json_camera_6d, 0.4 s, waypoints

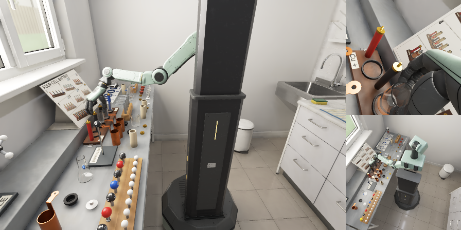R -487 -19 1189, -1 90 44, -72 30 -63, 49, tips 19 20 149, 31 88 150, 8 89 150, -13 52 67. Base. Camera 627, 1 -90 -44
{"arm": {"position": [-0.487, -0.019, 1.189], "rotation": [0.693, 0.322, -0.645, -0.721, 0.298, -0.625], "gripper": 0.049, "thumb": [0.019, 0.020, 0.149], "index": [0.031, 0.088, 0.150], "middle": [0.008, 0.089, 0.150], "ring": [-0.013, 0.052, 0.067]}, "base": [0.000, 0.000, 0.000]}

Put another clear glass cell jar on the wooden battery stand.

{"arm": {"position": [-0.489, -0.010, 1.194], "rotation": [0.692, 0.322, -0.646, -0.722, 0.298, -0.625], "gripper": 0.035, "thumb": [0.020, 0.045, 0.144], "index": [0.029, 0.077, 0.148], "middle": [0.008, 0.076, 0.146], "ring": [-0.013, 0.052, 0.067]}, "base": [0.000, 0.000, 0.000]}
